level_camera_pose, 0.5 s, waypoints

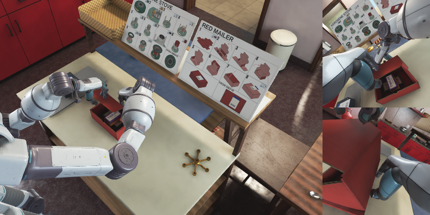R -195 1229 1051, -7 100 -6, -69 -1 72, 31, tips 21 23 153, 22 93 155, 9 55 93. L -311 1070 973, 12 98 13, -68 18 -72, 34, tips 21 -31 153, 30 -85 155, 6 -85 154. Base. Camera 1302, 0 76 65, 100 0 0
R451807513493600494431499572031t500500500i500500500m500500500 L422768493512598513432518428034t500500500i500500500m500500500 B500500500

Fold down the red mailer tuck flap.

R452808513492600494431499572031 L431767502499600500432499427033t500500499m500499499
